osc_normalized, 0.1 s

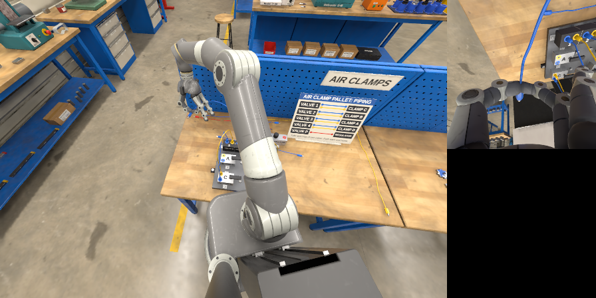R 633 193 270, -35 5 -93, -50 -86 14, 0, tips 0 -12 157, 30 105 173, 0 5 160, -30 95 176. Base. Camera 7 144 890, 51 -10 -85, -19 -98 0

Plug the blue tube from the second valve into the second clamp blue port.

[-0.091, -0.054, 0.139, 0.052, 0.034, 0.096, 1.00, 0.000, 0.000, 0.000, 0.000, 0.000, 0.000, 0.000, 0.000, 0.000, 0.000, 0.000, 0.000, 0.000, 0.000, 0.000]
